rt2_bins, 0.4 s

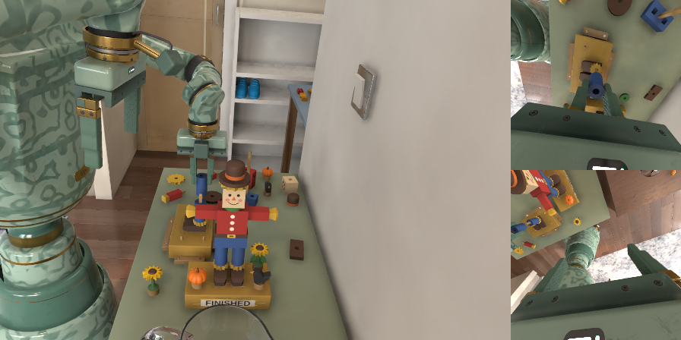R 361 -243 394, -9 0 -100, 0 -100 0, 110. L 416 66 163, 0 -1 -100, 99 17 0, 26. Base. Camera 604 -717 635, -7 88 -48, 99 12 8

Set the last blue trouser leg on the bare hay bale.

0 128 128 128 128 128 128 0 128 128 92 126 127 128 209 128 128 128
